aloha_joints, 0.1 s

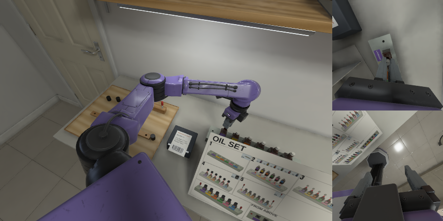R joints 162 76 58 130 1 -140 109, 310 -279 1242, 0 0 -100, 0 -100 0, 94. L joints 76 41 101 89 -64 -112 -9, 554 192 988, 0 0 -100, 100 -3 0, 11. Torso joints 827. Base. Head 53 50. Camera 96 62 1539, 39 51 -77, 80 -60 0
[1.329, 0.715, 1.767, 1.547, -1.114, -1.955, -0.153, 0.12, 2.824, 1.334, 1.004, 2.273, 0.009, -2.440, 1.907, 1.00, 0.827, 0.000, 0.000, 0.000, 0.926, 0.872]

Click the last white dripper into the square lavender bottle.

[1.315, 0.712, 1.763, 1.545, -1.135, -1.935, -0.161, 0.00, 2.824, 1.334, 1.004, 2.273, 0.009, -2.440, 1.906, 1.00, 0.827, 0.000, 0.000, 0.000, 0.925, 0.872]
